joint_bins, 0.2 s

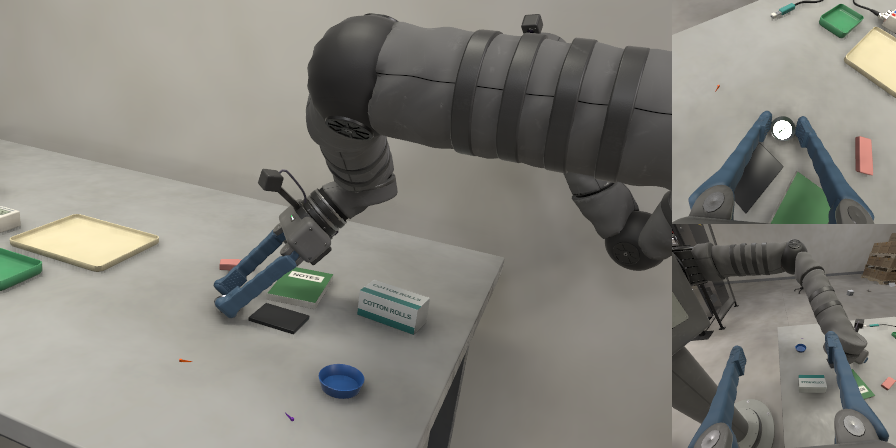R joints 34 14 -4 114 -121 124 -84, 424 -44 282, -18 94 -28, 97 22 11, 124. L joints 93 17 -123 84 -154 100 98, 666 212 24, 46 54 -71, 77 -64 0, 39. Camera 98 759 436, 55 -76 -35, -79 -61 9

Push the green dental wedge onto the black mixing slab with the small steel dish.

128 128 128 128 128 128 128 255 131 134 138 137 137 132 131 64
